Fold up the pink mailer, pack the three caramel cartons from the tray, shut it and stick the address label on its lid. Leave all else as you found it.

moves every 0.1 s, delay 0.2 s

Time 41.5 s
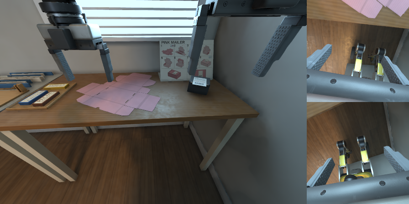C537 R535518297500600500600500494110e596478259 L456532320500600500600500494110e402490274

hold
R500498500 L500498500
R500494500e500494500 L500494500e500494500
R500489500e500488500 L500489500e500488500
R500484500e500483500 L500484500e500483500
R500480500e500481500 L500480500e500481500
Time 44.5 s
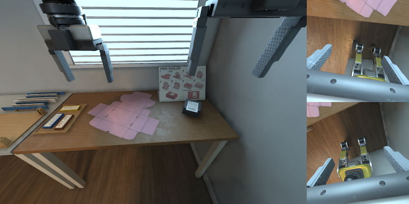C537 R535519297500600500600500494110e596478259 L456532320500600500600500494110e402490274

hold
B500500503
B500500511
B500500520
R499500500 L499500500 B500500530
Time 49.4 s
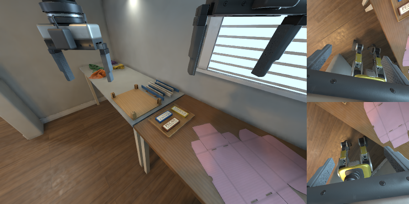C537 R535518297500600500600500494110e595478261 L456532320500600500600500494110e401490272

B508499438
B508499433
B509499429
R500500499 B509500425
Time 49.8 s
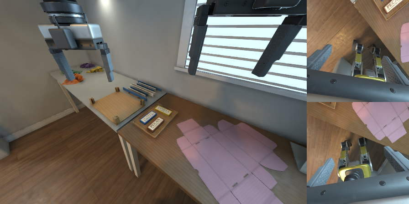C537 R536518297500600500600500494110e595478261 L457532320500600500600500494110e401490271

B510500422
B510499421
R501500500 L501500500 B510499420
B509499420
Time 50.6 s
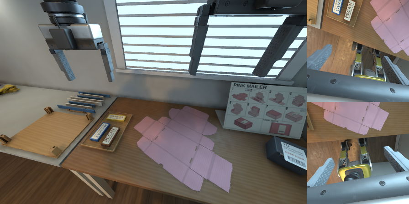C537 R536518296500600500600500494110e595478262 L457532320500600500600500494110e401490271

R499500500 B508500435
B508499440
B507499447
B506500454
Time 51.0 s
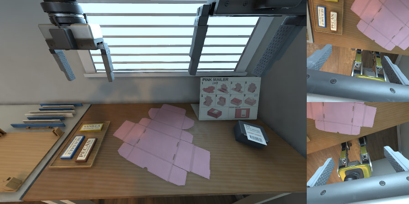C537 R536518296500600500600500494110e595478261 L457532320500600500600500494110e401490271

L499500499 B504500461
L498500499 B503500469
B503500477
B502500485
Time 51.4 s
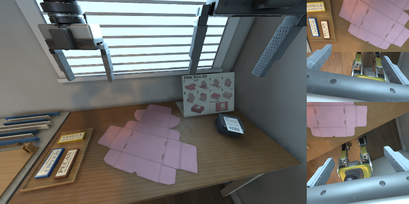C537 R536518296500600500600500494110e595478260 L457532320500600500600500494110e402490273

R499500501 L499500500
hold
hold
hold
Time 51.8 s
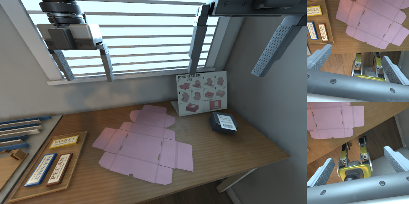C537 R535518297500600500600500494110e596478259 L456532320500600500600500494110e402490274

R500500500
hold
hold
R501521509500501500489 L497520510500501500488
R502542519500502500478 L495541520500502500476
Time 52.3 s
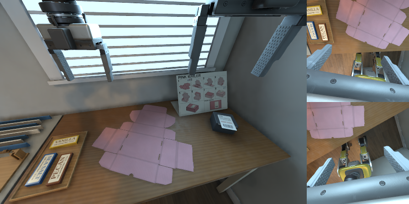C537 R535518296500600500600500494110e596478259 L456532320500600500600500494110e402490274

R503550523500502500500e504513516 L494549525500503500500
R503548522500502500489e502512515 L494547524500503500487
R502547520500502500500e500514517 L495546521500502500500
R502548520500502500489e499516518 L495546522500502500488
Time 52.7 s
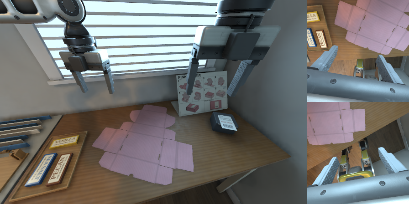C537 R536536304500600500600500492077e597482264 L454549328500600500600500491074e401496278

R503549521500502500500e498516519 L494547524500502500500e505516514
R503548521501502500489e497517520 L494546524501502500488e506517515
R502547521501503500500e496518520 L494546523501503500500e507519516
R502547521500503500489e494519520 L494546522500503500488e508521516
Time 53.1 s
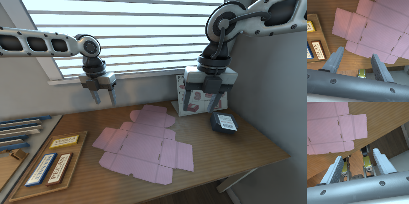C537 R537557313500600499599500488055e596489273 L451570338500600499599500488049e403504285

R503548522500502500500e493521520 L494546523500502500500e510523516
R503548521501502500489e492522519 L494546523501502500487e511524516
R502548521501502500500e491524519 L495547523501503500500e513526515
R502547521500502500489e492530519 L494547523501503500488e515528515
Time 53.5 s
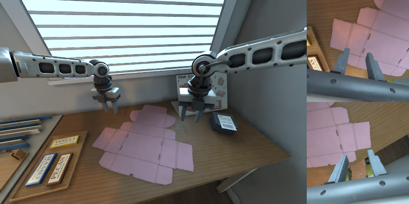C537 R538579323500600500599500485033e594498282 L449591349500600499599500484025e407513293

R503548521500502500500 L494546523500502500500e518529514
R503548521501502501489e493535516 L495546523500502500488
R502547521501502500500e491537515 L495546523501502500500
R502547521501502500489 L495543521501502500500
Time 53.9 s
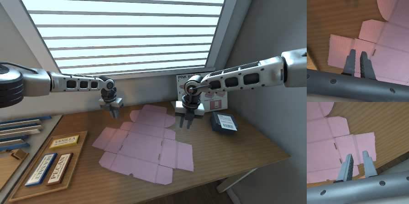C537 R539600332500600500598499482011e589511291 L446611359500600499598500480000e414526300

R502547521501502500500e488541511 L497526513
R502544519500502500500e488540508
R502527511500502500500
L500499500
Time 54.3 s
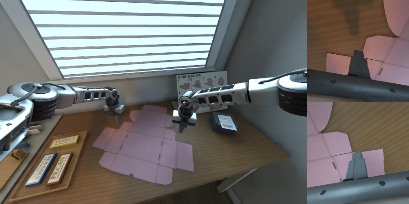C537 R540622341500600500598500478000e585528297 L444626366500600500597500478000e424540304

R500500501
hold
R500502501 L500503500
R498514502 L501515502500501500500
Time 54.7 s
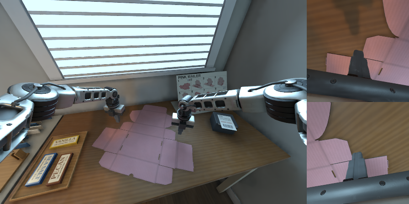C537 R541626344500600500597500477000e582534298 L444626366500600500597500478000e424540304

R497527503 L502527503
R497526502 L502525502
R498516500 L501516500
R499507500 L500507500
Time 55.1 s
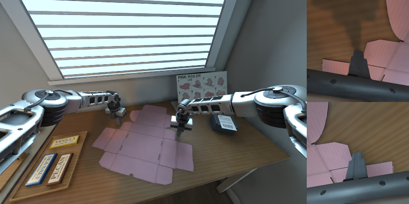C537 R540634344500600500597500477000e580539298 L445634366500600500597500477000e427546304

L500503500
hold
hold
R497501501 L503501499
R495500502 L506500499
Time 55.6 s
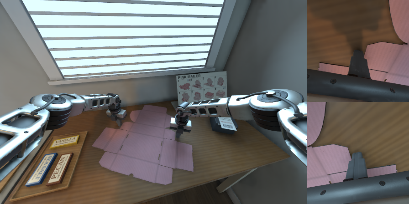C536 R539636345500600500597500477000e578542299 L445637367500600500597500477000e429549305

R494500502 L506500499
R497499501 L503499500500500499500
R498493500 L502493500
R497486500 L504486499
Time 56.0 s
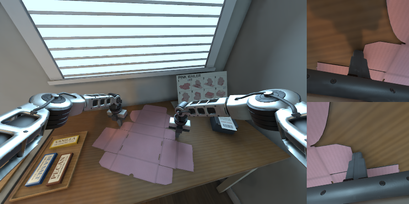C537 R538636345501600500597499477000e577542299 L446636366499600500597501477000e429549305

R493478501501500501500 L507479498
R491477502 L509477498e494482501
R498486501 L502487500e498487501
R507500498 L493501502
